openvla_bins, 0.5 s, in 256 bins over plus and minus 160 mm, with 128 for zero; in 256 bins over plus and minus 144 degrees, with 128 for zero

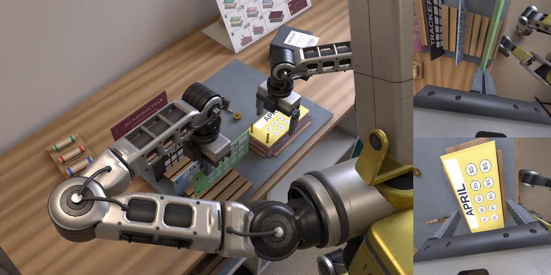R 197 -47 1182, 4 64 77, 72 52 -47, 103. L -1 69 931, 4 64 76, 71 52 -47, 3. Base. Camera 956, -5 -64 -77

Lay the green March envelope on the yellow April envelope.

128 117 99 131 124 127 239 128 124 123 128 128 128 0 128 128 128
